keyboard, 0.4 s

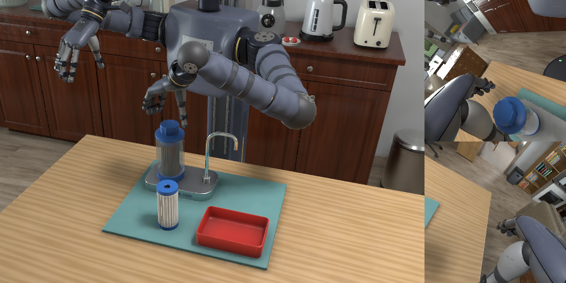R -334 449 1114, 0 100 0, -54 0 -84, 96, tips 15 -12 123, 21 106 124, 4 106 125, -13 107 122, -28 104 102. L -96 531 1018, 0 100 0, 69 0 -72, 96, tips 15 10 124, 21 -104 125, 4 -104 125, -12 -104 122, -28 -102 103. Camera 760, 1 51 86, 100 -3 0

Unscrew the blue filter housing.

L> a1 f43 e11 x1 thumb 0 2 0 middle 0 1 0
